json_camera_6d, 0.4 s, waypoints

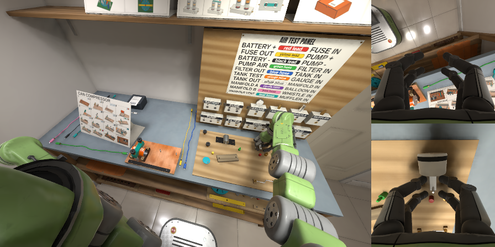R 480 152 822, 0 67 74, 98 14 -13, 22, tips 19 -19 146, 18 19 147, -18 19 147, -18 -19 147. L -532 240 590, -10 62 78, -84 -47 26, 37, tips 18 27 146, 18 -27 147, -18 -26 146, -18 26 146. Base. Camera 747, 0 -67 -74
{"right": {"position": [0.480, 0.152, 0.822], "rotation": [0.196, -0.724, 0.661, 0.981, 0.145, -0.131], "gripper": 0.022, "thumb": [0.019, -0.019, 0.146], "index": [0.018, 0.019, 0.147], "middle": [-0.018, 0.019, 0.147], "ring": [-0.018, -0.019, 0.147]}, "left": {"position": [-0.532, 0.240, 0.590], "rotation": [-0.529, 0.627, -0.572, -0.842, -0.470, 0.263], "gripper": 0.037, "thumb": [0.018, 0.027, 0.146], "index": [0.018, -0.027, 0.147], "middle": [-0.018, -0.026, 0.146], "ring": [-0.018, 0.026, 0.146]}, "base": [0.000, 0.000, 0.000]}

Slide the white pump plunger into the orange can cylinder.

{"right": {"position": [0.480, 0.153, 0.823], "rotation": [0.195, -0.728, 0.657, 0.981, 0.143, -0.132], "gripper": 0.023, "thumb": [0.019, -0.019, 0.147], "index": [0.018, 0.020, 0.147], "middle": [-0.018, 0.019, 0.147], "ring": [-0.018, -0.019, 0.147]}, "left": {"position": [-0.533, 0.240, 0.589], "rotation": [-0.529, 0.627, -0.572, -0.842, -0.470, 0.264], "gripper": 0.038, "thumb": [0.018, 0.026, 0.146], "index": [0.018, -0.027, 0.147], "middle": [-0.018, -0.027, 0.147], "ring": [-0.018, 0.027, 0.146]}, "base": [0.000, 0.000, 0.000]}
